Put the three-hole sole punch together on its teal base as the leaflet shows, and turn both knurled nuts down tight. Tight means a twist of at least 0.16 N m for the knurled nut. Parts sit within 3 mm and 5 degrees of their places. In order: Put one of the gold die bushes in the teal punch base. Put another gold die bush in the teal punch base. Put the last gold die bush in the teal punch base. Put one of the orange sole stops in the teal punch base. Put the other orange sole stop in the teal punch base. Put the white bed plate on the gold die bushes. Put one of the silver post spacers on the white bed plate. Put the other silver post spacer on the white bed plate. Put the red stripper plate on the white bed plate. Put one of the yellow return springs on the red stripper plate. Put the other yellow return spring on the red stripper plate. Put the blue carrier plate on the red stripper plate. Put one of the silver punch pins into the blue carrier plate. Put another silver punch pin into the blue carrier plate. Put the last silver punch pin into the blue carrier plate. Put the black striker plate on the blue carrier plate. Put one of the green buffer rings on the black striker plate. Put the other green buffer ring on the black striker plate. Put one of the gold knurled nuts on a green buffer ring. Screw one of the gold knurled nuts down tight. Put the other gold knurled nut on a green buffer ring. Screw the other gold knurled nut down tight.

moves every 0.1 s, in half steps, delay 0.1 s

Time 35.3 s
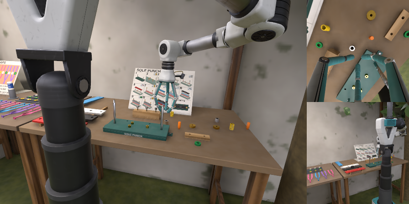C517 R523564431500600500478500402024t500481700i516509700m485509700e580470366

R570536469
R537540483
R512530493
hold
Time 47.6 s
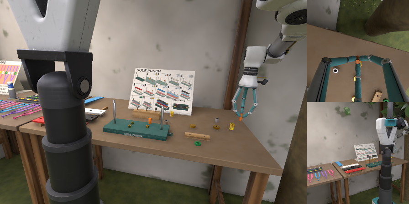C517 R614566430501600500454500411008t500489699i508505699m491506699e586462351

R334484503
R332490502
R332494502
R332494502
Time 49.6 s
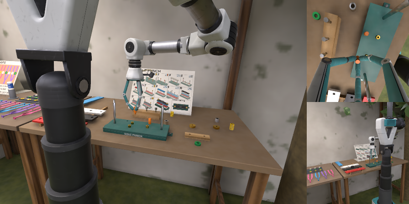C517 R479564433501600499453500412008t500489699i508505699m491506699e560481395

R456540498
R482528498
R494514498
R497504498
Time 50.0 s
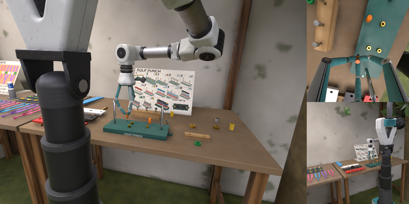C517 R471570433500600500453500412008t500489699i508505699m491506699e552487399

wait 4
R498498499
R498500499
hold
hold
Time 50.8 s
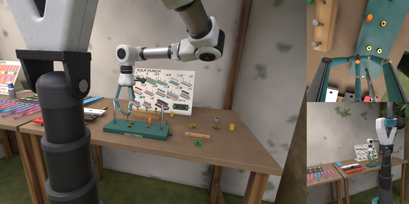C517 R471571433500600500453500412008t500489699i508505699m491506699e552487399

R498500499
R499504497
R499510497
R499512497
R498512499
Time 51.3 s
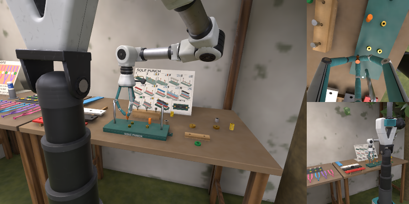C517 R471572433500600500453500412008t500489699i508505699m491506699e552488398

R498512499e500498500
R498512499
R498512499
R498510499t500506498i491495496m509495496
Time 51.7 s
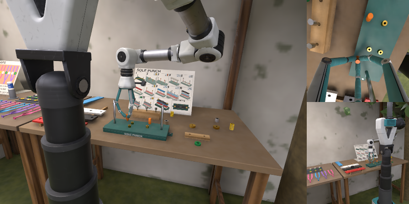C517 R471574433500600500453500412008t500489699i508505699m491506699e552488398

Rt500499500i500500501m500500501
Ri501500500m499500500
Rt500499500i501501500m499501500
Rt500498500i501501499m499501499
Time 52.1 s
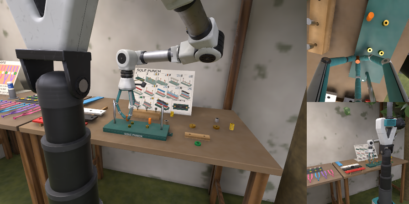C517 R471576433500600500453500412012t500487699i510506700m489506700e552488398

Rt500497500i502501500m498501500
Rt500497500i503502500m497501500
Ri504502500m497502500
Rt500499500
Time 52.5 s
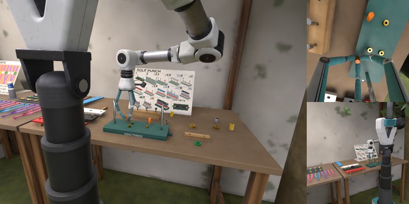C517 R471576433500600500453500412019t500484699i513508700m486508699e552488398

Rt500499500i502501500m498501500
Rt500499501
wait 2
R496476500
R493454503t500497500i502501500m498501500
R471434522500498500500t500492500i507504500m493504500
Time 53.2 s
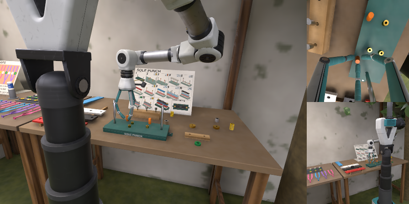C517 R471575433500600500453500412023t500482700i515509700m485509699e552488398

R447434545498496499500t500487500i512507500m489506500
R417446570498492499500t500484500i514508500m486508500
R399464587499490497500t500484500i515509500m485508500
R384480592501486498500t500484500i515509500m485509500
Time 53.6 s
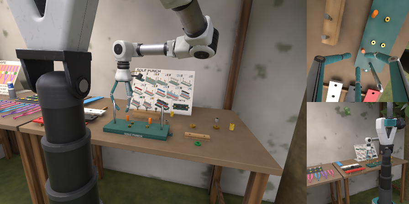C517 R465565439500600500455500411050t500468700i527515700m473515699e546485406

R376488589502486501500t500484500i515509500m485509500
R370492580502484501500t500483500i515508500m485509500
R365492570502484501500i510506500
R357492555503484499500
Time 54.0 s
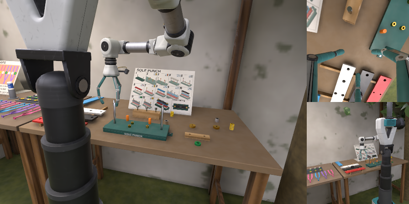C517 R445563454500600499462499407095t500446700i546527700m454527700e525484418

R353494541503486499500
R350498530502486501500
R351502521502486501500
R366514516502486501500
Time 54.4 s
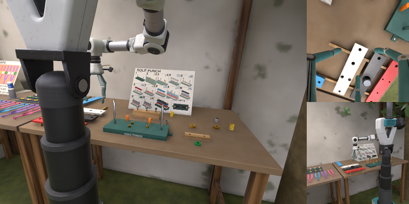C517 R421562462501600499471499404106t500441700i551530700m449530699e501482425

R386528510502488501500
R425540506
R457542503
R483530501
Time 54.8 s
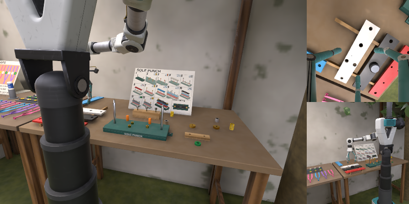C517 R401566465501600499477499403106t500441700i551530700m449530699e480482425

hold
hold
R499500497
hold
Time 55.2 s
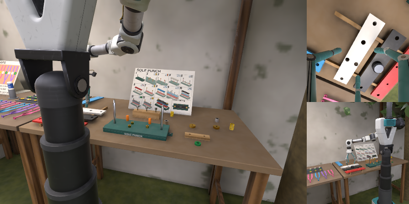C517 R399570465500600499478499403106t500441700i551530700m449530699e477483424

hold
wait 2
R502498497
hold
hold
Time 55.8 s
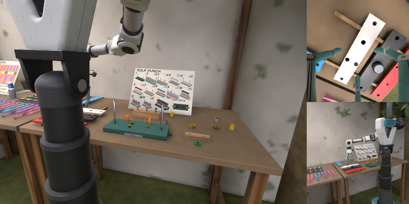C517 R399570465500600499478500403106t500441700i551530700m449530699e477483424

hold
hold
R498520499
R498542499
R498556499
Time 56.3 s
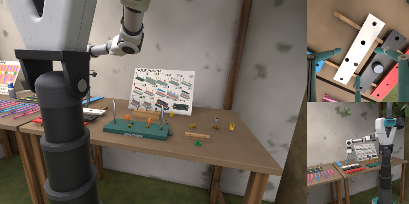C517 R399572465500600499478499403106t500441700i551530700m449530699e476484423

R500554500503498499500
R498536499
hold
hold
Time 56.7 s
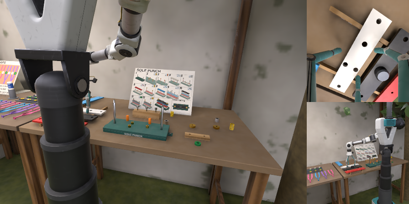C517 R399580465500600500478500402106t500441700i551530700m449530699e474487421

R501500498t500502500i498499500m503498500
Rt500504500i496498500m504497500
Rm504497500
Rt500504500i496498500m505497500
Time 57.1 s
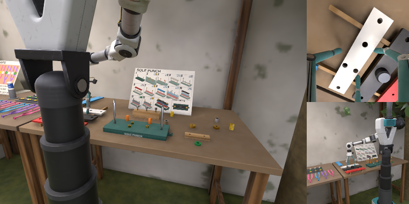C517 R399580465500600500478500402101t500443700i550529700m451528699e475487421

Rt500504500i496497500
Rt500504500m504497500
Rt500505500i496497500m504497500
Rt500504500i496497500m504498500
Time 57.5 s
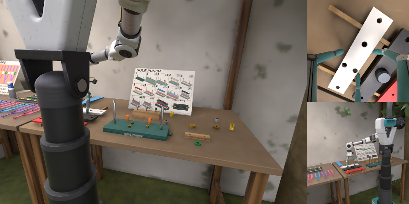C517 R399580465500600500478500402091t500448700i545527700m456526699e475487421

Rt500505500i496497500m504498500
Rt500505500i496497500m504498500
Rt500505500i496497500m504497500
Rt500505500i496497500m504497500
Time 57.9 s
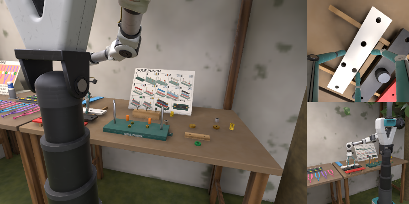C517 R399580465500600500478500402081t500454700i541524700m460523699e475487421

Rt500500499i496497500m499500500
Ri496497499m499500500
Ri496497500
Ri496497500
Ri496497500
Ri496497499
Rt500500501i495497499
hold
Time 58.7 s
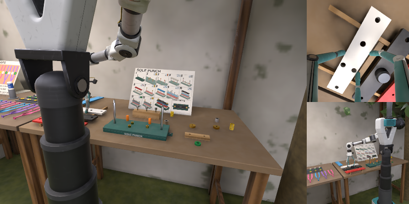C517 R399580465500600500478500402077t500453699i535522699m460523700e475487421

Ri496497500
Rt500505499i496496499m505497499
Rt500512498i490492498m513493498
Rt500517497i483488496m520489497
Rt500517497i483487496m515490497
Rt500520497i484485496m511488498
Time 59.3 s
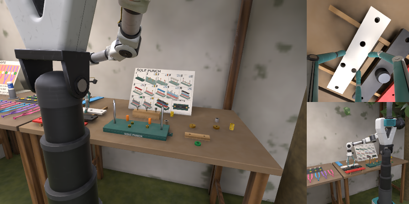C517 R399580465500600500478500402066t500455699i530520699m469521698e475487421

Rt500519497i488484496m507488498
Ri489484496m506487498
Ri490483497m506486498
hold
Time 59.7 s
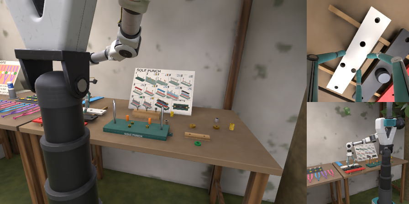C517 R399580465500600500478500402063t500454699i526520699m471520698e475487421

Ri492482497m506487498
R499486497t500518498i494483497m504488498
R501466498i495484497m503489498
R510436492t500517498i496484497m502489499
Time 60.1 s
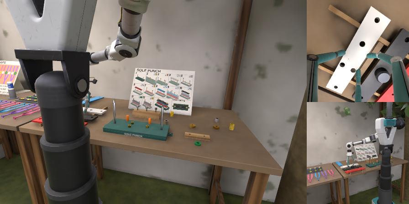C517 R399580465500600500478500402063t500453699i527519699m471518699e475487421

R525406483i497485498m501490499
R549392468i497486498m500490499
R577392454
R601406439t500517498m500490499
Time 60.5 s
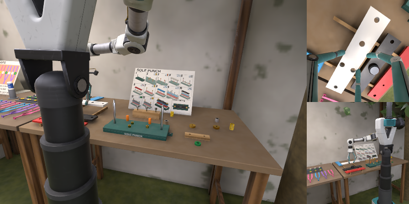C517 R404565462500600501478501402064t500453699i527518699m470518699e483483425

R617424430
R625440424
R627452420e638498475
R630456420
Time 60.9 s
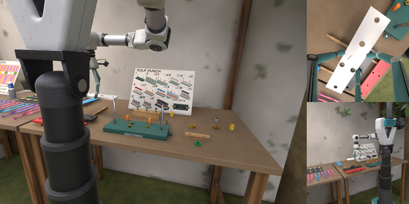C517 R423553451500600502478501402064t500452699i527518699m470518699e506479426

R630460420
R630462420
R629462421
R627462420
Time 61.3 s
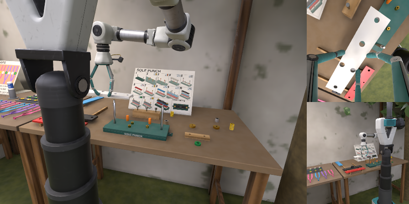C517 R445547438500600501478501402064t500452699i527518699m470518699e529478419

R627462420
R627466420
R626470422
R616482427
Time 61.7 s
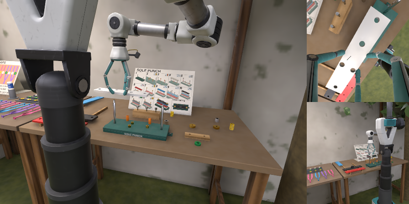C517 R470540424500600501479501402064t500452699i527518699m470518699e556474403

R602498437
R575514451
R546528470
R519528486
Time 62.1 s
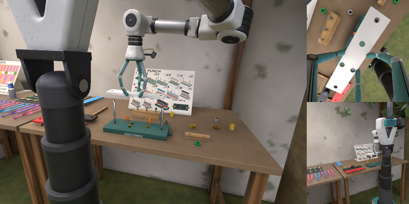C517 R485542415500600501478501402064t500452699i527518699m470518699e569472388

R503520495
hold
hold
hold
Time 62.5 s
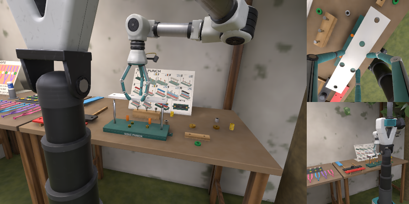C517 R486545414500600500478500402064t500452699i527518699m470518699e569473387

hold
hold
hold
R496496500
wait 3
R497498498
R498502496500498500500
R497506493
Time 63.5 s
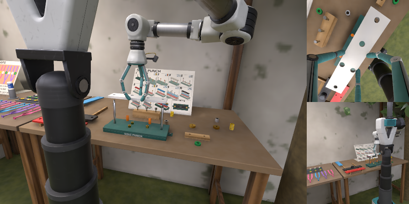C517 R485545415500600500478500402064t500452699i527518699m470518699e569473387

R497510493
R498510496
R497512498
R497512498
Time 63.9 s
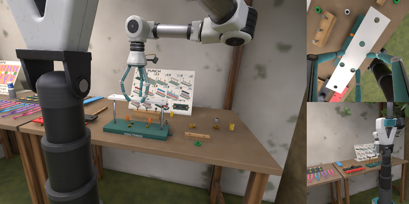C517 R485546414500600500479500402064t500452699i527518699m470518699e569474387

R497512498
R497512498
R498512499
R498512499
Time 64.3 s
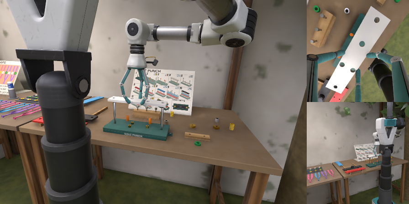C517 R485549414500600500479500402064t500452699i527518699m470518699e569475386

R498512499i496487498m500491499
R498512499
R497512498e503498495
R497510498
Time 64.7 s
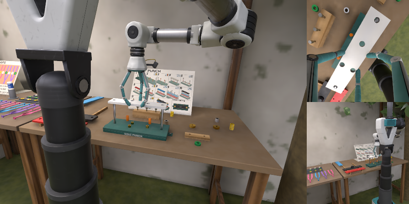C517 R486551414500600500479500402064t500453699i527518699m470518699e569476386

R497506498
hold
hold
hold
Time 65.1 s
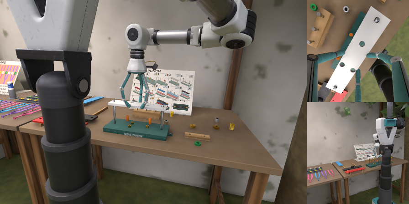C517 R485553414500600500479500402064t500453699i527518699m470518699e569476386

R498520499
R498544499
R497568498
R497580498
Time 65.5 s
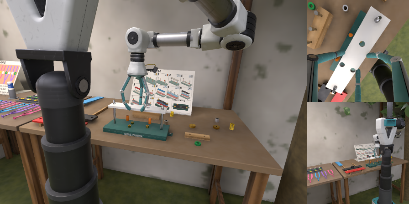C517 R486558414500600500479500402064t500453699i527518699m470518699e569477385

R497588498
R498588499
R498576499
R498560499t501513499i496492499m500494500
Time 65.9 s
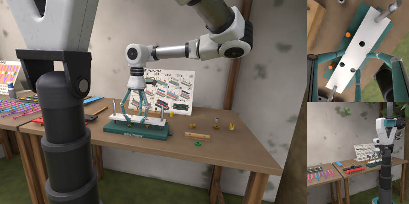C517 R485572414500600500479500402064t500453699i527518699m470518699e567483383

R498534499t500504500i499497500m500498500
Rt500499500i501500500m499500500
R497502498t500499500i502500500m499500500
Rt500499500i502500500m498501500
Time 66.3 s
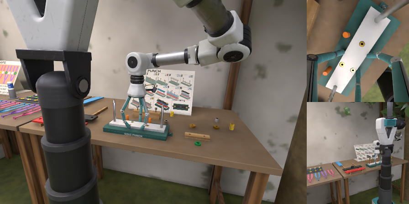C517 R486579414500600500479500402066t500450699i527519699m469519699e566487382

Rt500498500i503501500m497501500
Rt500495500i507503500m493503500
Rt500489500i517508500m486508500
Rt500490500i518508500m485508500
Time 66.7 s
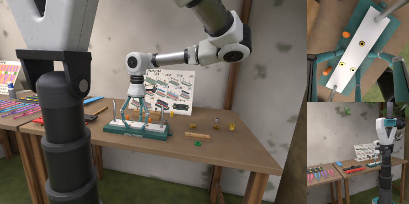C517 R485579414500600500479500402077t500446699i533522699m464521699e566487382

R498498499t500495500m490506500
Rt500501500
Rt500503500
Rt500504500
hold
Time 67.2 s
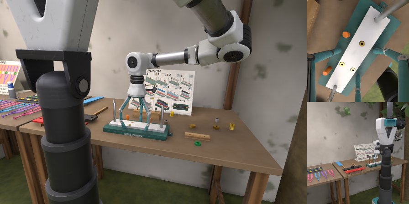C517 R485579414500600500479500402102t500441700i549529699m451528699e566487382

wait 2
R498474499t500503500i497498500m503498500e507482504
R500450504t500508500i493495500m508495500
R510424525t500512500i490493500m511494500
R524418548t500512500i489494500m511494500
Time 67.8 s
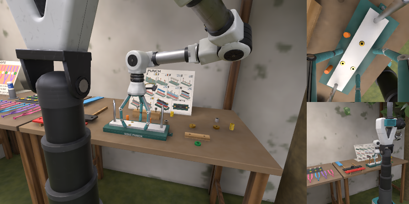C517 R486575414500600500479500402093t500446700i546527699m455526699e567485383

R541436576t500512500i490494500m510494500
R555464595t500512500i490494500m510494500
R574490595t500512500i490494500m510494500
R592502586t500512500i490494500m510494500
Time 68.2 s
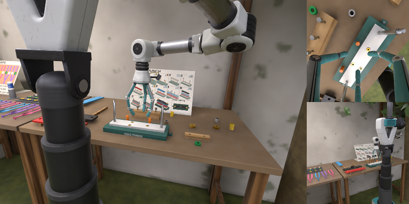C517 R491565425500600500479500402061t500463700i532518699m469518699e569478384

R610508562t500501500i499500500m501499500
R620512539t500505499i494497499m506496499
R615526522t500503500i498499500m502499500
R598540511t500505500i496498500m504498500e525488454
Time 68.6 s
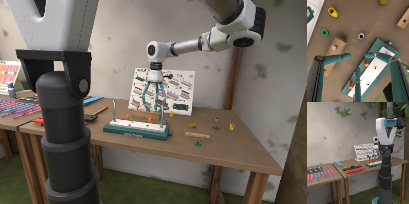C517 R509566437500600500479500402044t500472699i525514699m476514699e573474379

R566550505t500501500i499500500m501500500
R535548501t500505499i493496499m507496499
R513534499t500501500i499499500m501499500
Rt500502500i498498500m502499500
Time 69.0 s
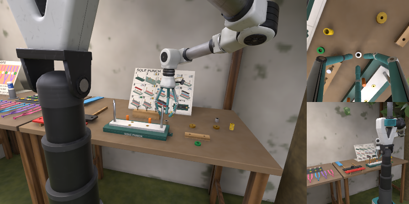C517 R522574439500600500479500402033t500477699i520512699m481511699e576474374

Rt500498501i502501501m497502501
Rm498501501
hold
hold
R497514498
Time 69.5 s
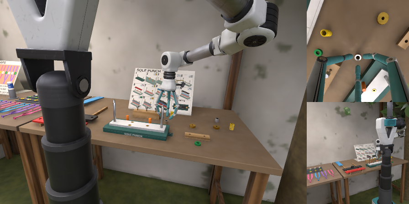C517 R523576439500600500479500402033t500477700i520511699m480511700e576474373

R497528498498500499500
R497538498
R497534498
R497524498
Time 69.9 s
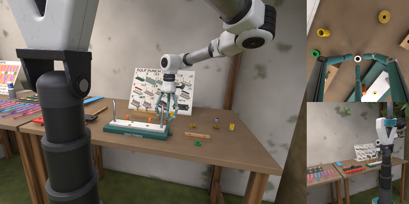C517 R523580439500600500479500402033t500477700i520511699m480511700e575476374

hold
hold
Rt500503500i498499500m503498500
Rt500506500i496498500m505497500
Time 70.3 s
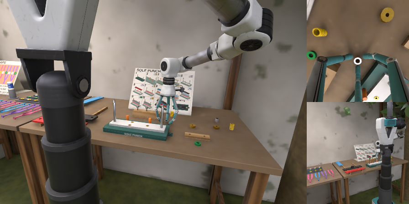C517 R523583438500600499479500402033t500477700i520511699m480511700e574478374

Ri496498500
Rt500506500i496498500m505497500
Rt500506500i496498500m505497500
Rt500506500i496497500m505497500
